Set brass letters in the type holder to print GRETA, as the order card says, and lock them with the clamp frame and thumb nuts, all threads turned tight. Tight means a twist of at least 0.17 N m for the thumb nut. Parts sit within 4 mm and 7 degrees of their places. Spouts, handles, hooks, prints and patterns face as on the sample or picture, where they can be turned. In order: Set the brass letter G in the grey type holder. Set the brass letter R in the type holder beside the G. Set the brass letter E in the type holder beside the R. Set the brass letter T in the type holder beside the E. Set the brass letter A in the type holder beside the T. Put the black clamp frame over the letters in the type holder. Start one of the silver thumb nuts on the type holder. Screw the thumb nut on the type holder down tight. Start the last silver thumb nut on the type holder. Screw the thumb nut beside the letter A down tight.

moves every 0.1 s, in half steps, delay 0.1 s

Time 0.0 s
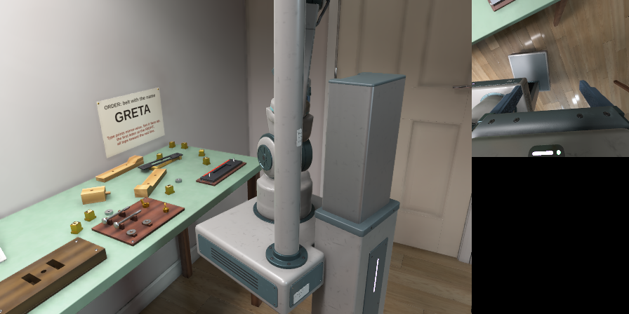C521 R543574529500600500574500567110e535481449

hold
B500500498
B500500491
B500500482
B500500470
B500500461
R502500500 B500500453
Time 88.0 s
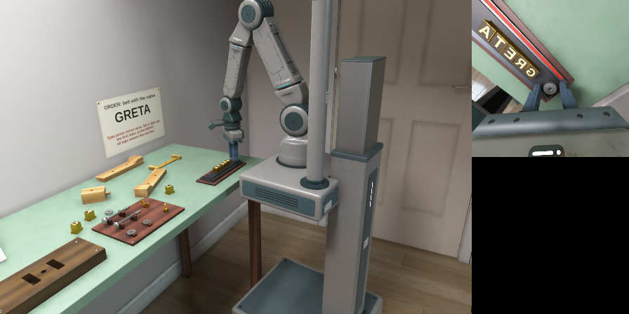C521 R490630586500600500455500589035e516490564

R502498500500380500500
R500500500500380500500e513500519
R500500500500380500500
R500500500500380498500
R500500500500380500500
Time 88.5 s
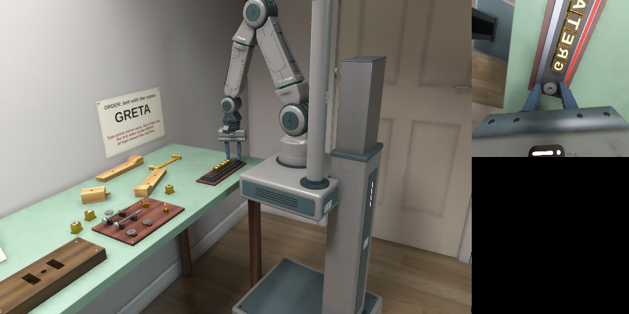C521 R490629586500600500400500506035e520490570

R500500500498380500500
R500500500498380500500
R500500502500404500500
R500500500500450500500
R500500498500486500500
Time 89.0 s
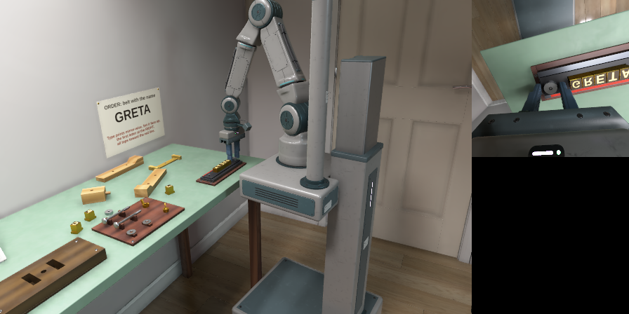C521 R490629586500600500441500419035e525490577

hold
R500500500500500500465
hold
hold
hold
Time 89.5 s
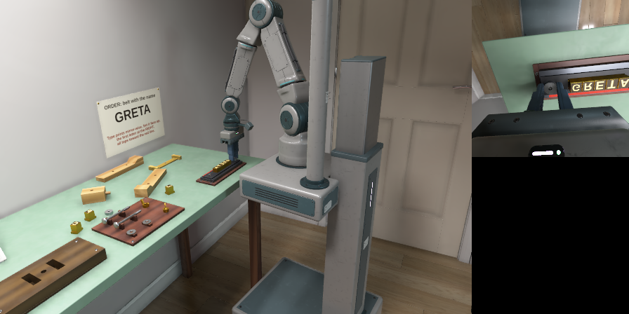C521 R490629586500600500447500415023e525491577

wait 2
R500500500500548500500
R500500500500594500500
R500500500500620500500e479496467
R500500500500620500500
R500500500500620500500
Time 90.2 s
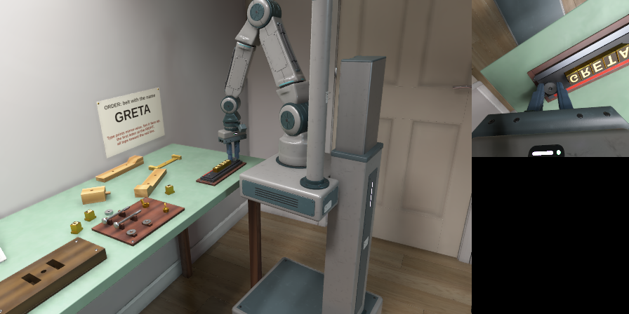C521 R490629586500600500412500452023e523490573

R500500500502620500500
R500500500502620500500
R500500500500620500500
R500500500500620500500
R498500500500620500500
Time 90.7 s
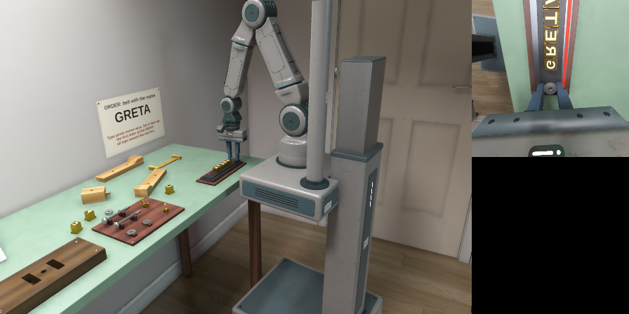C521 R490630586500600500421500561023e518490566

R498500500502620500500
R498500500502620500500
R498500500502620500500e476502470
R498500500502622500500
R498500500502620500500
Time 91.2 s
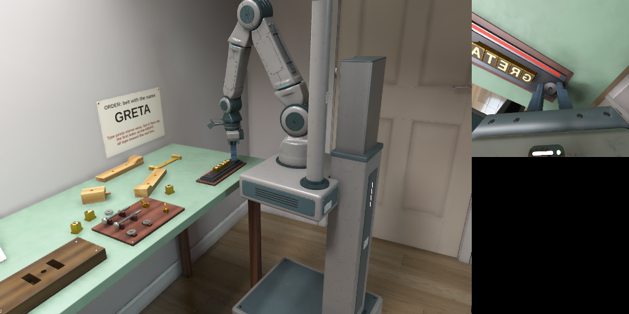C521 R490630586500600500502500600023e514490561

R498500500502620500500
R500500502502620500500
R500500502502620500500
R500500502502620500500
R500500502502620500500e473510462
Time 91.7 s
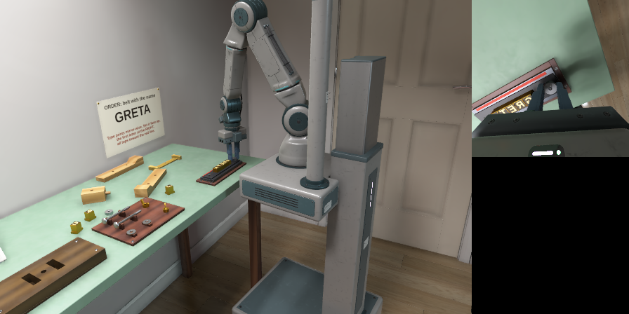C521 R490630586500600499588500548023e509491555

R500500502502622500500
R500500502502622498500
R500500502502620498500
R500500502500620500500
R500500502500620500500
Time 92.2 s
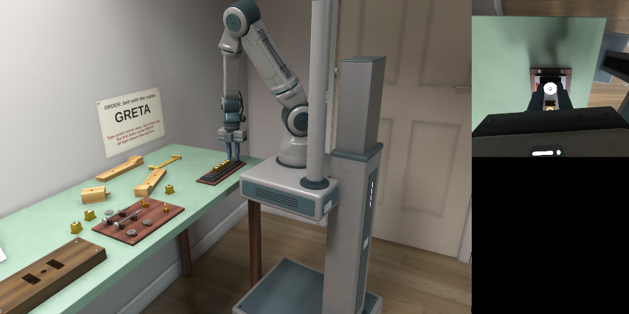C521 R490630586500600500585500448023e503493546

R500500500500620500500
R502500500502620498500e462524453
R502500500500622498500
R502500500500622498500
R502500500500620500500
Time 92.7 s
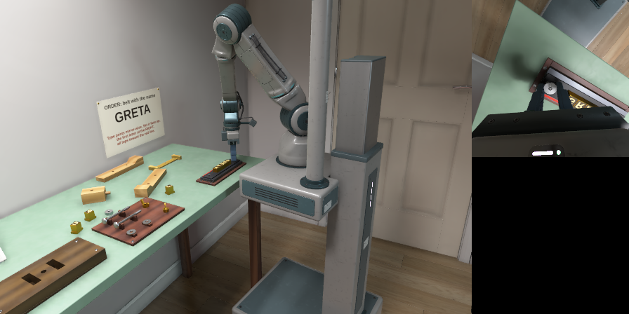C521 R490630586500600500498500400023e495498537

R500500500500620500500e466536454
R500500500500620498500
R500500500500620498500
R500500500502614498500
R500500500502576500500
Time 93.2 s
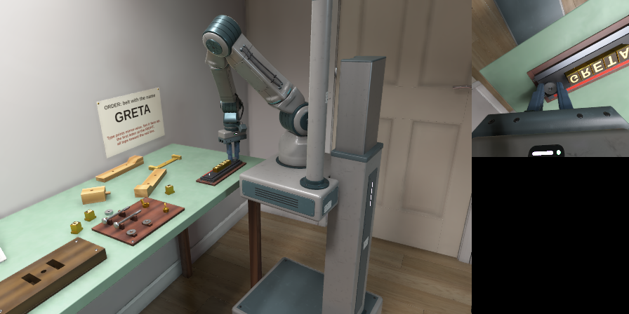C521 R490630586500600500413500451023e487507526

hold
hold
hold
R500500500500500500512
hold
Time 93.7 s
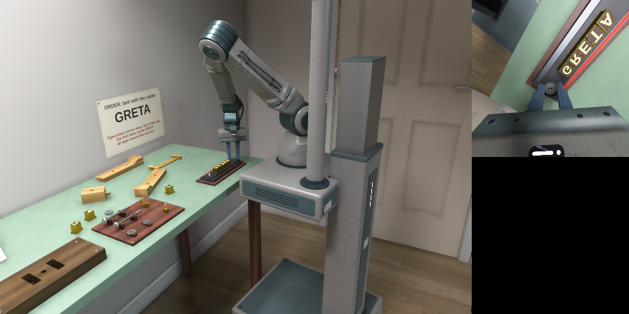C521 R490630586500600500401500483023e485509523

hold
hold
R502500500500474500500
R502500500500430500500
R500500500500394500500
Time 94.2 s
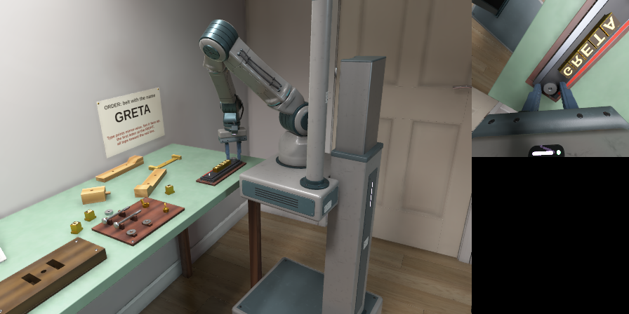C521 R490630586500600500404500472035e485509524

R500500500500380500500e527470532
R500498500500380500500
R500498500500380498500
R500500500500380500500
R500500502500378500500
